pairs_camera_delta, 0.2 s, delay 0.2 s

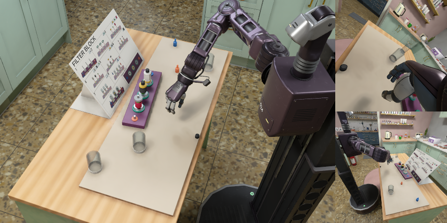R 34 -13 1471, -4 67 74, -72 50 -49, 29, tips 12 19 105, 20 60 105, 5 60 105, -8 34 55, -18 33 50. Base. Camera 1168, 4 -68 -74

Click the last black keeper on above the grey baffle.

position x=+63 y=+65 z=-17 rotation rx=+0.3 ry=-10.5 rz=-11.5 grip=-1 thumb thumb_x=+0 thumb_y=+0 thumb_z=+0 index index_x=+0 index_y=+0 index_z=+0 middle middle_x=+0 middle_y=+0 middle_z=+0 ring ring_x=+0 ring_y=+0 ring_z=-1 little little_x=+0 little_y=+0 little_z=+0 | base forward=+0 left=+0 turn_left=+0.0
